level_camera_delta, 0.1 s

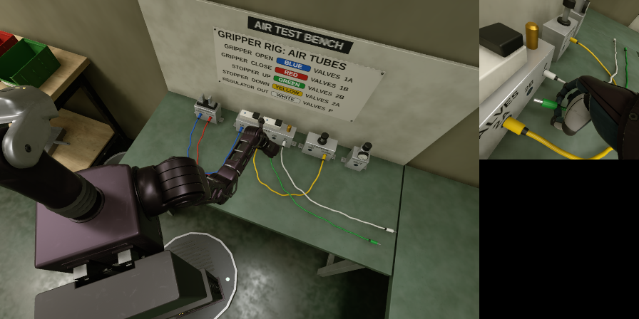R 141 1012 586, -6 93 37, 91 21 -36, 0, tips 14 29 90, 18 45 92, 6 37 53, -8 36 47, -18 35 43. Base. Camera 1046, 1 89 46, 100 -1 0

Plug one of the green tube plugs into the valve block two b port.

R500500500500500500501t501505498i498496498m500500500r500500500l500500500 B500500500
